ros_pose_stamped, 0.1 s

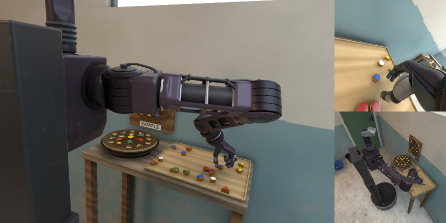R 402 -399 41, 0 0 -100, 50 -87 0, 32, tips 13 17 105, 20 62 105, 6 62 105, -8 34 55, -18 33 50. Base. Camera -351 -411 422, 92 31 -25, 33 -94 7
pose: {position: {x: 0.4018, y: -0.3994, z: 0.0407}, orientation: {x: -0.966, y: -0.259, z: 0.000, w: 0.000}}
gripper: {position: 0.0317}
thumb: {thumb_x: 0.0128, thumb_y: 0.0173, thumb_z: 0.1046}
index: {index_x: 0.0196, index_y: 0.0616, index_z: 0.1052}
middle: {middle_x: 0.0057, middle_y: 0.0616, middle_z: 0.1050}
ring: {ring_x: -0.0080, ring_y: 0.0340, ring_z: 0.0553}
little: {little_x: -0.0179, little_y: 0.0328, little_z: 0.0502}
base: {forward: 0.0000, left: 0.0000, turn_left: 0.000}

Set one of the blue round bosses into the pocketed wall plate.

pose: {position: {x: 0.4039, y: -0.3956, z: 0.0457}, orientation: {x: -0.958, y: -0.286, z: 0.000, w: 0.001}}
gripper: {position: 0.0259}
thumb: {thumb_x: 0.0128, thumb_y: 0.0238, thumb_z: 0.1036}
index: {index_x: 0.0196, index_y: 0.0591, index_z: 0.1047}
middle: {middle_x: 0.0057, middle_y: 0.0596, middle_z: 0.1045}
ring: {ring_x: -0.0080, ring_y: 0.0340, ring_z: 0.0554}
little: {little_x: -0.0175, little_y: 0.0326, little_z: 0.0501}
base: {forward: -0.0001, left: -0.0001, turn_left: 0.000}
